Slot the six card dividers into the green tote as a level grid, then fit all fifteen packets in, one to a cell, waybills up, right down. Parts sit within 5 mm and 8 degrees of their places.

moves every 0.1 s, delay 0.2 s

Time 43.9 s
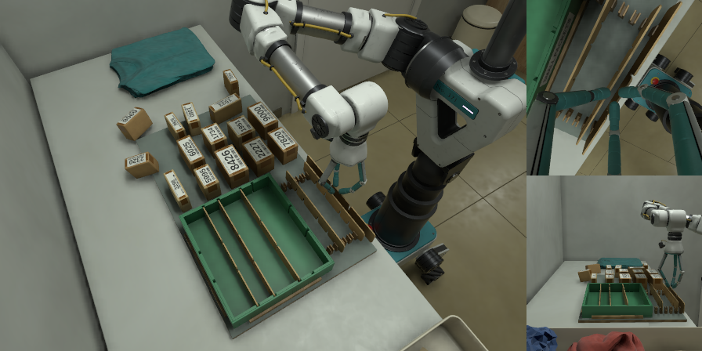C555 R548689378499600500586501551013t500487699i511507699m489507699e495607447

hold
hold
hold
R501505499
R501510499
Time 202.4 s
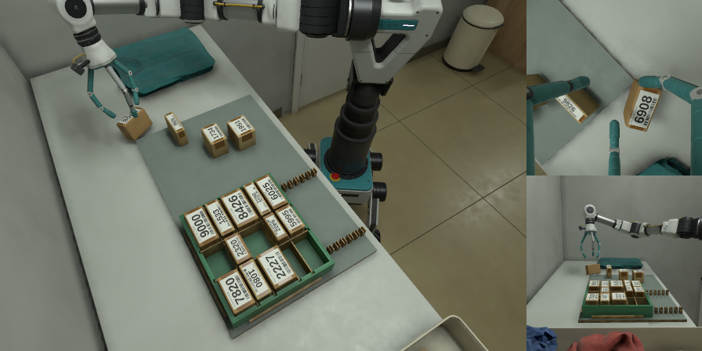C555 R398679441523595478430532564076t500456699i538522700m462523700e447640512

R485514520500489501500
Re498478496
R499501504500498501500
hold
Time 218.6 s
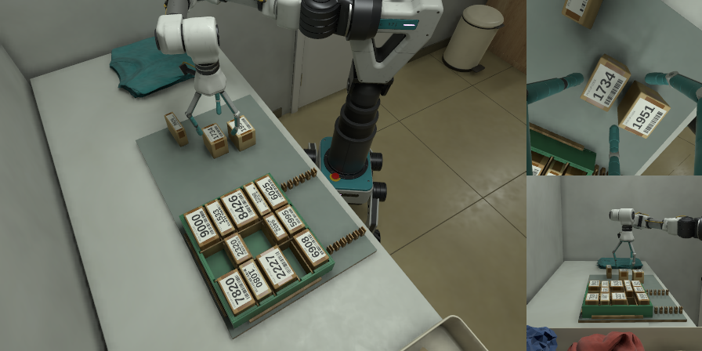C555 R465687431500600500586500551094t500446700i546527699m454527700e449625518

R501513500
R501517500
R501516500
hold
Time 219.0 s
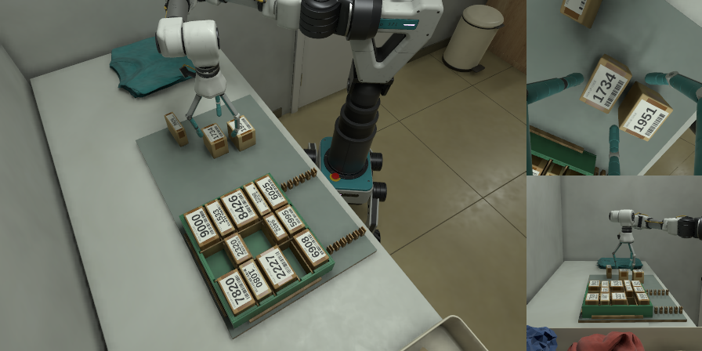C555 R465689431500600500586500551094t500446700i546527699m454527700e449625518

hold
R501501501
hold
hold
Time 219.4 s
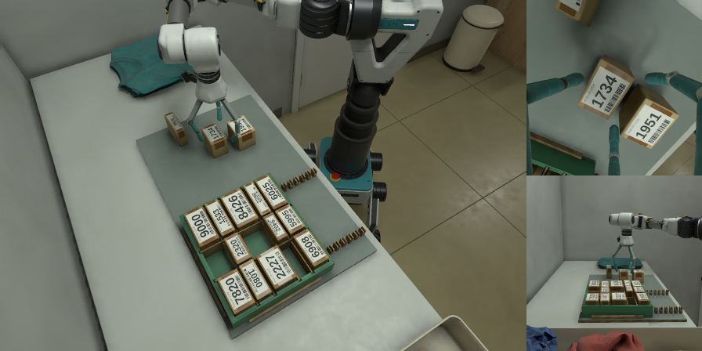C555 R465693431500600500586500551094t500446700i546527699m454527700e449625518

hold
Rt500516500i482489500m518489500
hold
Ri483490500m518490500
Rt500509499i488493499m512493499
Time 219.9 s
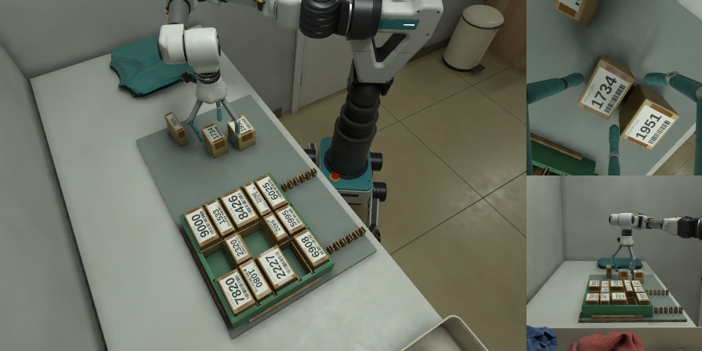C555 R465693431500600500586500551087t500450700i543525700m457525700e449625518

Rt500514498i484489498m516489498
Rt500518497i484487497m517487496
Rt500522496i484485496m517484495
Rt500526495i486482495m515482494
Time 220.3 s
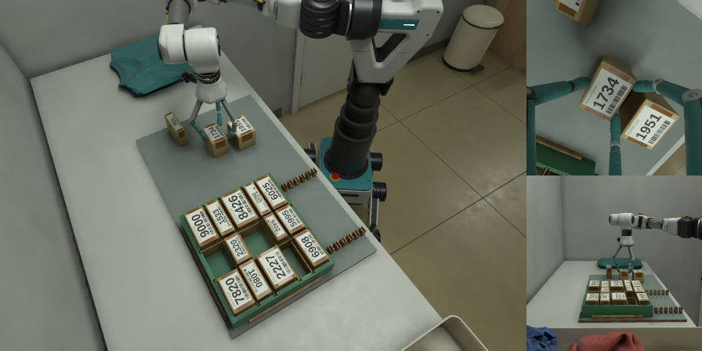C555 R465693431500600500586500551059t500457700i527518700m473518700e449625518

Ri487480495m514480494
hold
hold
R502489501
R502477501
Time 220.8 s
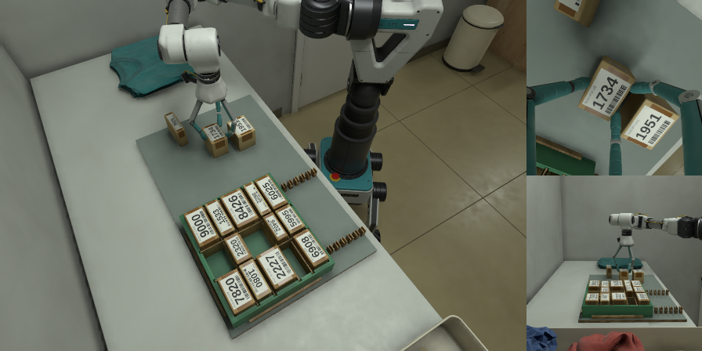C555 R465693431500600500586500551054t500458700i524516700m476516700e449625518

R501461500
R501451500
R501451500
R502459501
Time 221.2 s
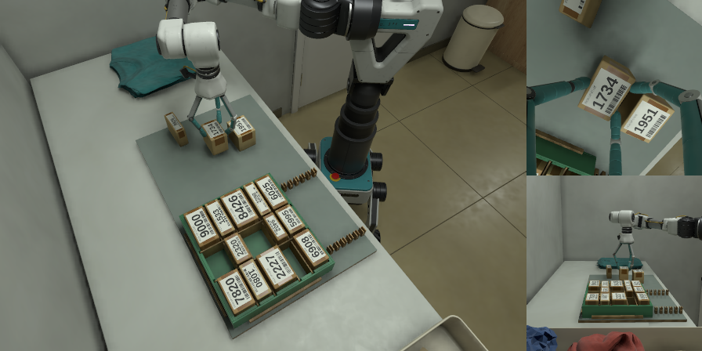C555 R465688431500600500586500551054t500457700i524516700m477516700e449625518

R502473501
hold
hold
R501497501
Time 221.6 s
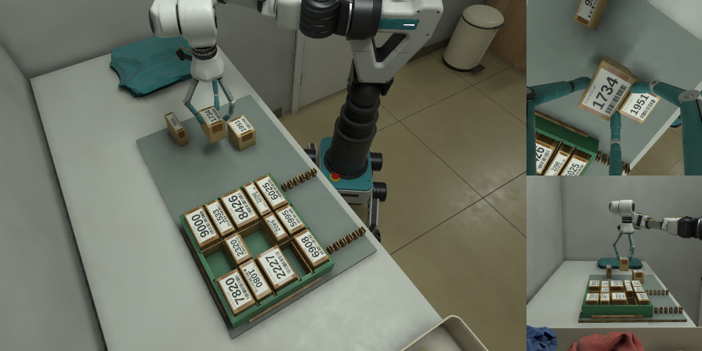C555 R465675431500600500586500551054t500457700i524516700m477516700e448625515

hold
hold
hold
R502491493e498496492
R503485482e494493480
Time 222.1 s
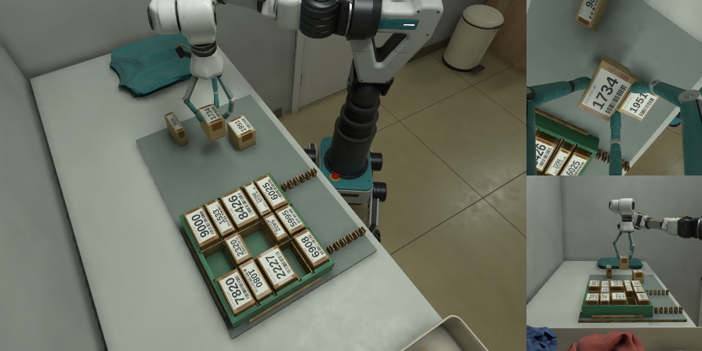C555 R465673431500600500586500551054t500457700i524516700m477516700e448625515

R505481462499500500500e488498457
R507483444499500499500
R508488428498500498500
R509493418497500498500
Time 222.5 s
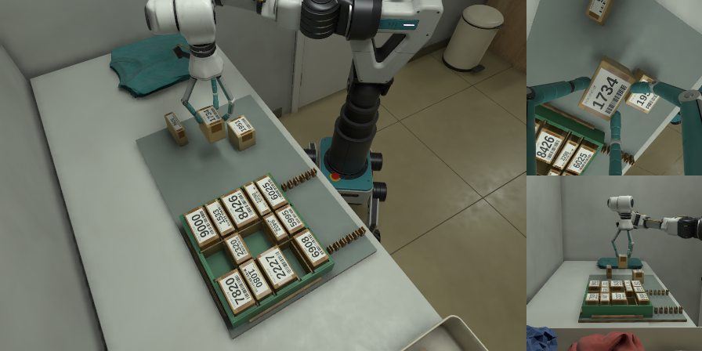C555 R466669421501600500586500551054t500457700i524516700m477516700e445624503

R510497413497500498500
R511498412497500499500e503514414
R511498412497500499500
R511498412497500499500
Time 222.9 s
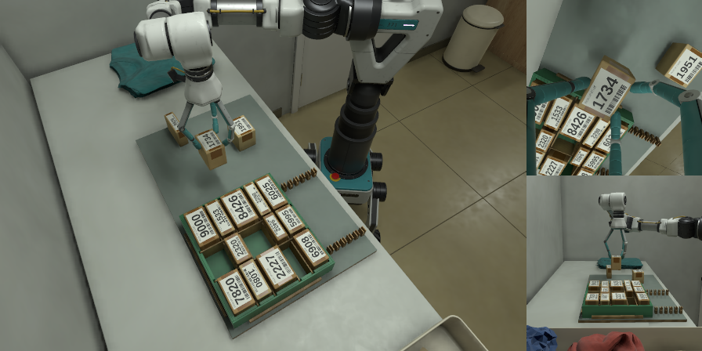C555 R468668398503600498586498551054t500457700i524516700m477516700e442628482

R510498412496500499500
R510498412496500499500
R509498412496500499500
R509498416496500499500
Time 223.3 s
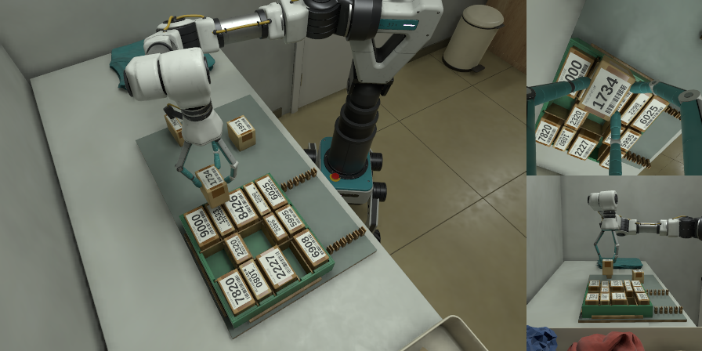C555 R472668369506600496586497551054t500457700i524516700m477516700e447631454

R508500428
R507503443497500500500
R504513464
R502523481
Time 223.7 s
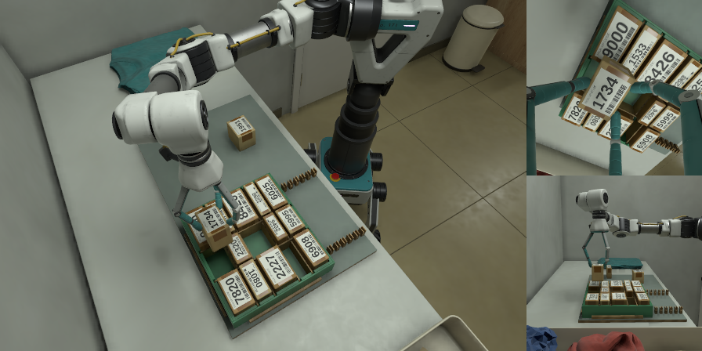C555 R475668342508599493586496552054t500457700i524516700m477516700e458630431

R500527493
R500525498
R500516500
R501507501
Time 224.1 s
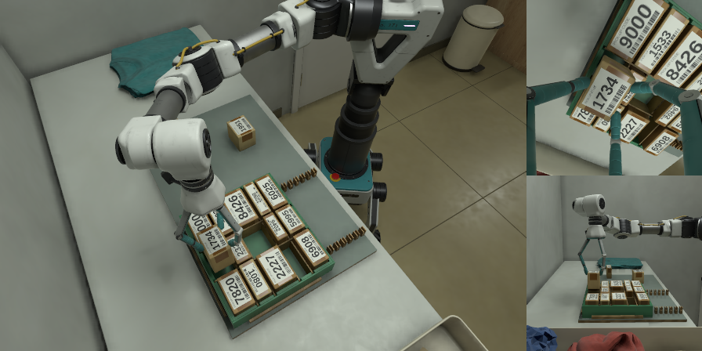C555 R476675335508599492586497552054t500457700i524516700m477516700e462632425

R501501501499500500500
hold
hold
hold
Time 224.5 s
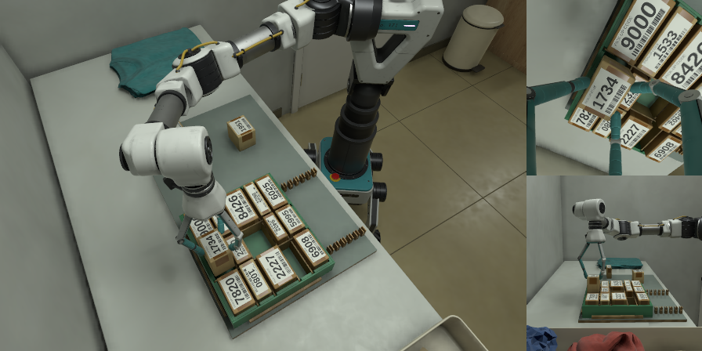C555 R476679335508599492586498552054t500457700i524516700m477516700e462634426

hold
R502498502
hold
hold
R501498502
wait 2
R501503502
R501508502
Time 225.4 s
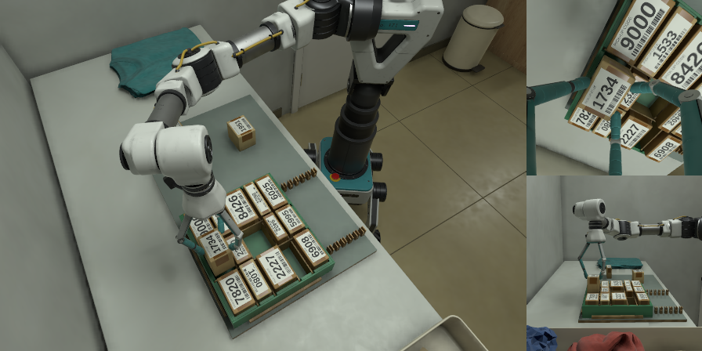C555 R476679335508599491586498552054t500457700i524516700m477516700e461634426

R501508503
R500506503
R500505503
R501507502501500500500
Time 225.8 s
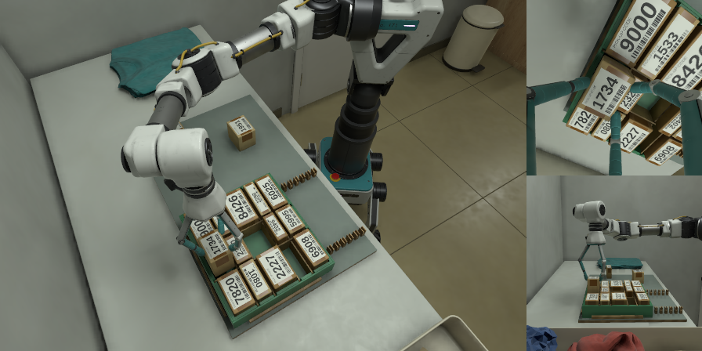C555 R475681335508599491586498552054t500457700i524516700m477516700e461635427

R503511498504500502500
R505514494508501504500
R506515492509500505500
R506514494508500505500
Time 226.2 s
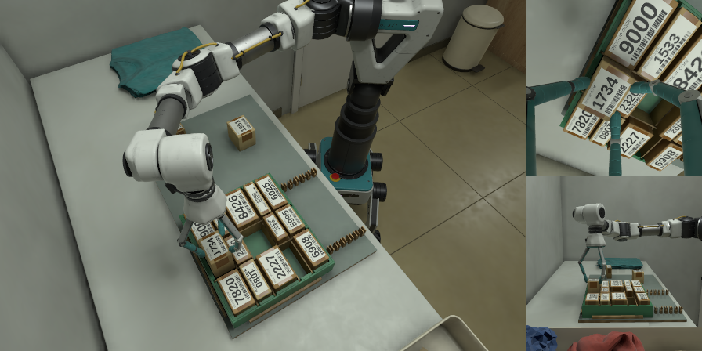C555 R475684335507600493586497552054t500457700i524516700m476516700e461636427

R504511497505500504500
R503509500
hold
R501503501
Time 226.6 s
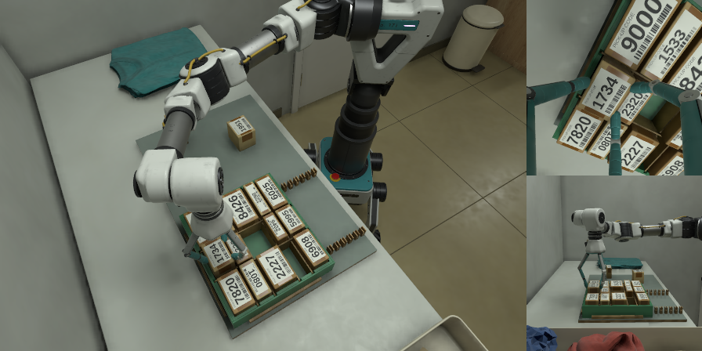C555 R477689334502600502586497551054t500457700i524516700m476516700e466636420

hold
R501499501
hold
hold
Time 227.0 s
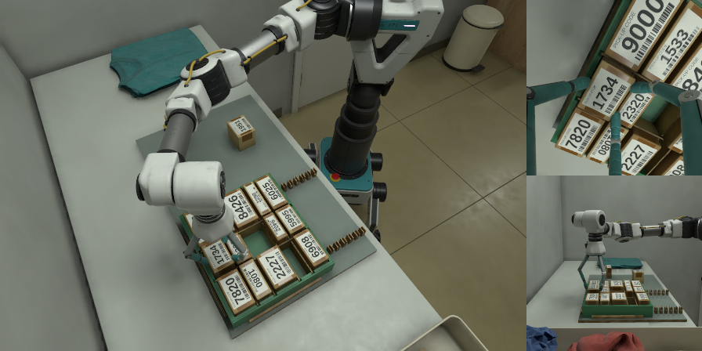C555 R476691334502600502586498551054t500457700i524516700m476516700e467636420

Rt500503500i500499500m499499500
R501497501t500499500i500500501m500500501
Ri501500500m499500500
Rt500499500i501500500m499500500
Rt500499500i502500499m498500499
Rt500499500i503501500m498501500
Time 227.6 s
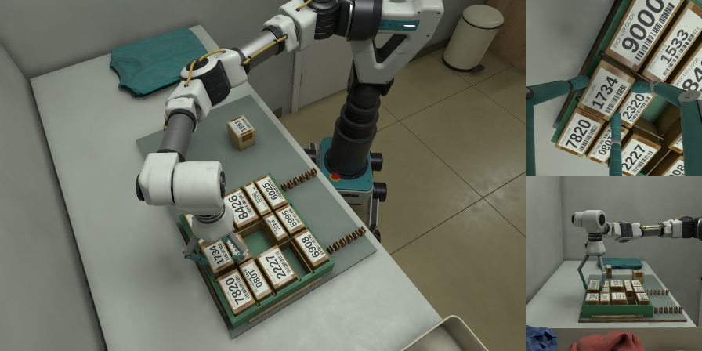C555 R476690334502600502586498551058t500455700i526518701m475517701e467636420

Rt500493499i512505499m488505499
Rt500487499i517508499m482508499
Rt500484499i519509499m480510499
Rt500485500i516509500m483509500
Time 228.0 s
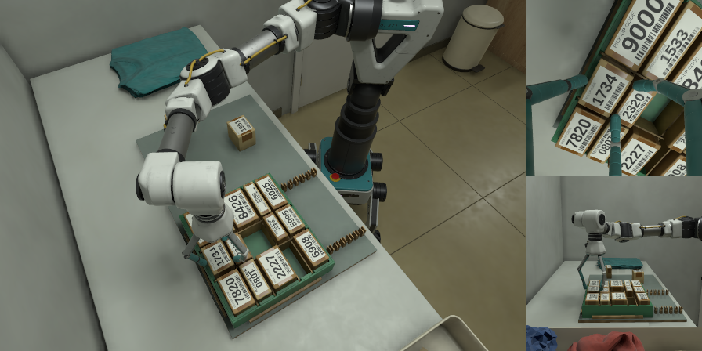C555 R476690334502600502586498551072t500450700i533521700m468520700e467636420

Rt500492500
Rt500499500i505503500
R501498501t500503500
R501496501t500504500
